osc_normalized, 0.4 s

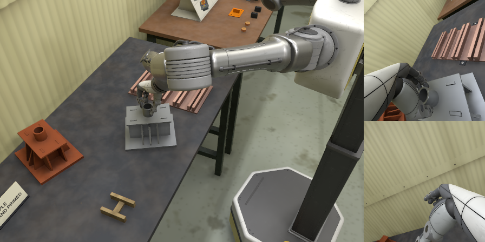R 656 -31 502, 13 88 -46, 99 -10 10, 104, tips 9 -10 133, 25 112 135, 7 113 135, -11 113 131. L 544 402 136, 8 23 -97, -95 32 0, 37, tips 14 -23 134, 27 -76 135, 8 -76 135, -11 -41 63. Camera -120 1122 1037, 41 -58 -71, -82 -58 0

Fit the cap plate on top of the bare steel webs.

[0.000, 0.000, 0.000, 0.000, 0.000, 0.000, -1.00, 0.000, 0.000, 0.000, 0.000, 0.000, 0.000, 0.000, 0.000, 0.000, 0.000, 0.000, 0.000, -0.048, -0.035, 0.416, 0.000, 0.000, 0.000, -0.16, -0.012, 0.079, -0.001, -0.007, -0.087, 0.002, -0.006, -0.088, 0.004, 0.000, -0.010, 0.032]
